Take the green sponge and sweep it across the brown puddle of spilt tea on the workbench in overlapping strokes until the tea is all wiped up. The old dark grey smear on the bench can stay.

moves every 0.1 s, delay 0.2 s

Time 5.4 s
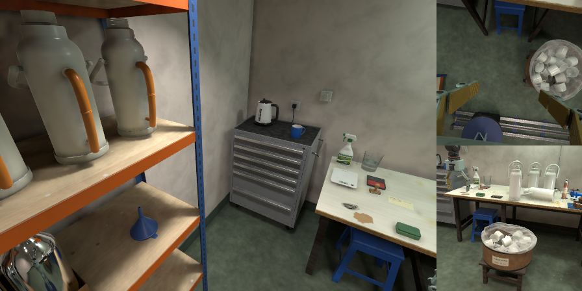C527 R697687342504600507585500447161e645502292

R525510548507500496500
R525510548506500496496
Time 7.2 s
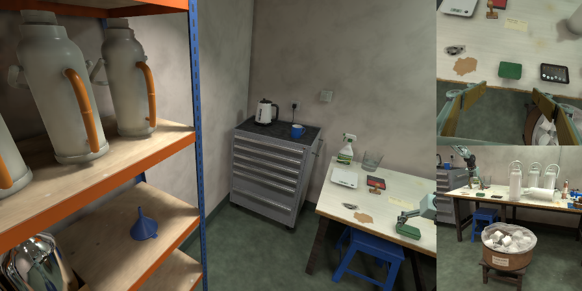C527 R745705434520593532585500447133e658570328

R507502513
R503501504
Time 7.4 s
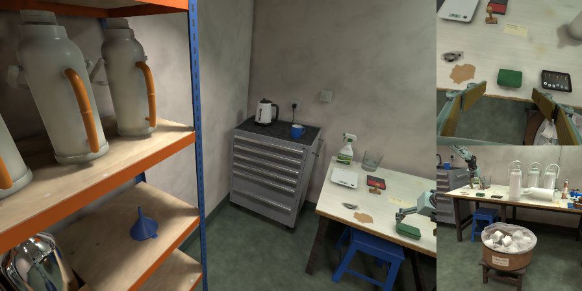C527 R748706441521592534585500447133e658580331

R501499501502500498500
hold
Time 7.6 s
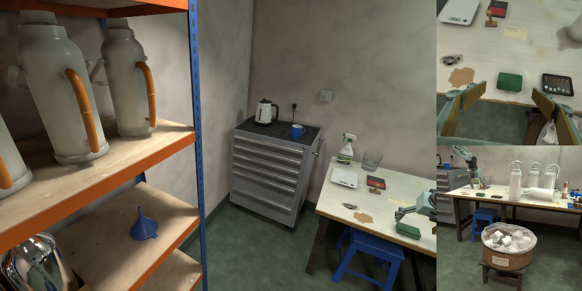C527 R749707443522591536585501447133e658584331

hold
R503507503502500499500
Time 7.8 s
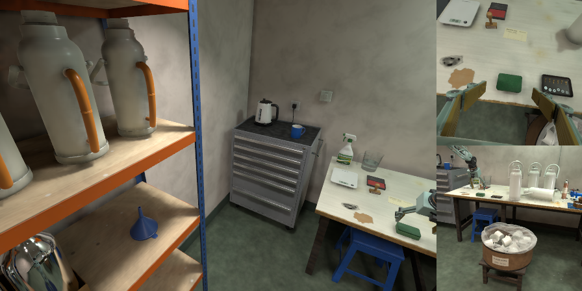C527 R749707443523590537585500447132e658582331

R505516508504500498500
R507525511505500497500
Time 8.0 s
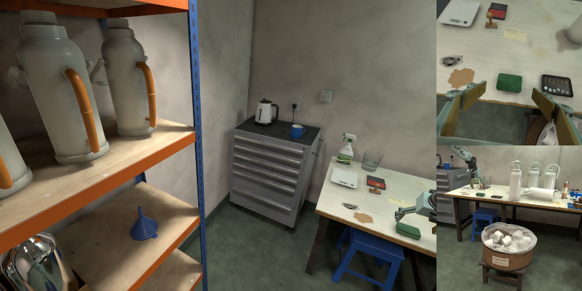C527 R750707443524590537585500447133e658582331

R508526512505500496500
R508525512505500496500
